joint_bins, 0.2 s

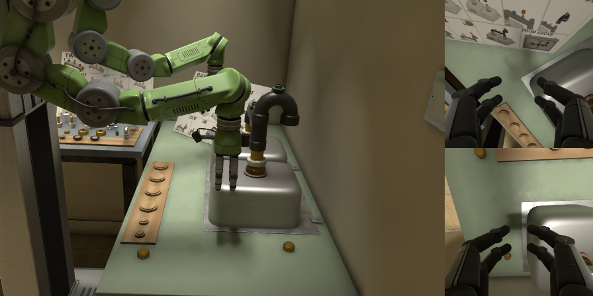R joints -7 -23 74 53 132 131 50, 472 -148 165, 0 0 -100, 1 100 0, 28, tips 18 -22 146, 18 22 147, -18 22 147, -18 -22 147. L joints 30 -17 71 53 128 137 -116, 438 404 185, 0 0 -100, 83 -56 0, 58, tips 19 37 146, 18 -37 146, -18 -37 147, -18 37 147. Torso joints 724. Base. Camera 424 -1051 637, 4 92 -38, 100 -2 5

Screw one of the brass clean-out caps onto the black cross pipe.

128 125 130 130 127 129 128 57 128 128 128 128 128 128 128 128 128 128 128 128 129 125 130 130 128 129 127 117 128 128 128 128 128 128 128 128 128 128 128 128 128 122 128 128
